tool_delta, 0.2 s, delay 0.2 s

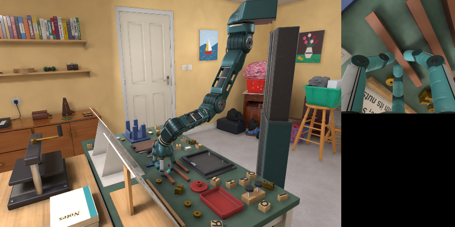R -45 509 853, 0 100 0, 82 0 -58, 16, tips 0 -15 150, 17 10 152, -12 7 150. Base. Camera 526, -1 26 97, 100 3 0

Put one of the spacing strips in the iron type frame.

R512506462500500500485t500503498i489493494m506497497
